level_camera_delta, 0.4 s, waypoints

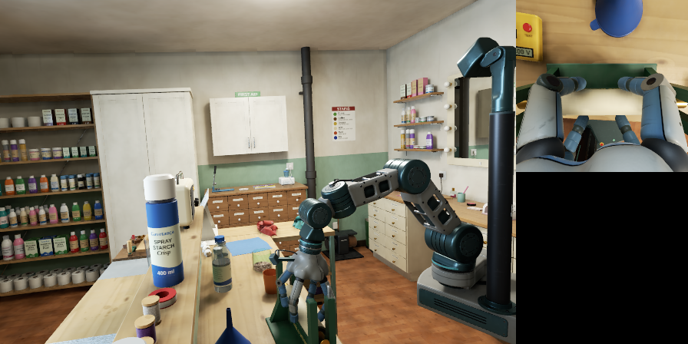R 92 451 753, -17 98 -3, 52 12 85, 80, tips 0 -49 157, 49 0 157, 0 49 157, -49 0 157. Base. Camera 564, -1 10 99, 100 6 0

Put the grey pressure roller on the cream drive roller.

R506382512502491500500t500500500i500500500m500501500r499500500 B500500500
